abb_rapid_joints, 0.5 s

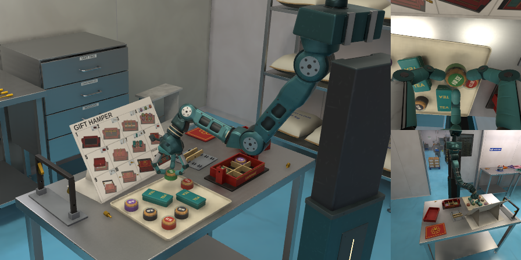R joints -29 23 84 31 -82 130, 460 276 69, -1 -1 -100, -13 -99 2, 43, tips 0 -30 135, 26 15 136, -25 14 136. Torso joints 786. Base. Camera -916 1077 936, 77 -50 -40, -53 -84 4
MoveAbsJ [-29.3,23.0,83.6,30.8,-81.9,129.6], vmax, fine, tool0;
g_MoveTo 43.2;
Set_thumb [0.0,-30.3,135.5];
Set_index [26.5,15.3,136.1];
Set_middle [-24.9,14.4,136.3];
Set_torso [786.2];
Set_base [0.0,0.0,0.0];

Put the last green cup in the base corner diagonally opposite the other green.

MoveAbsJ [-18.7,12.7,110.6,17.6,-92.4,152.8], vmax, fine, tool0;
g_MoveTo 28.1;
Set_thumb [0.0,-28.3,135.5];
Set_index [23.4,11.3,134.5];
Set_middle [-21.0,11.4,134.3];
